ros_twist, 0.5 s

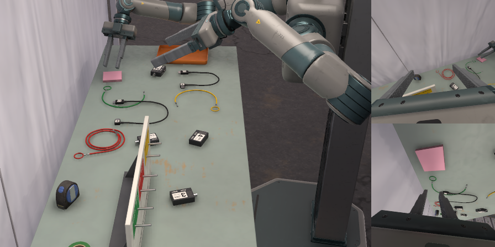R 789 -35 92, 6 70 -71, -100 3 -6, 38. L 441 480 417, 86 -3 -51, -4 -100 0, 128. Base. Camera 97 1801 1055, 18 -82 -54, -98 -21 -1

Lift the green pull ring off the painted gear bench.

right_twist: {linear: {x: 0.012, y: 0.031, z: -0.052}, angular: {x: 0.00, y: 0.07, z: 0.04}}
right_gripper: {position: 0.038}
left_twist: {linear: {x: 0.000, y: 0.001, z: 0.000}, angular: {x: 0.00, y: 0.00, z: 0.00}}
left_gripper: {position: 0.128}
cmd_vel: {linear: {x: 0.000, y: 0.000}, angular: {z: 0.000}}
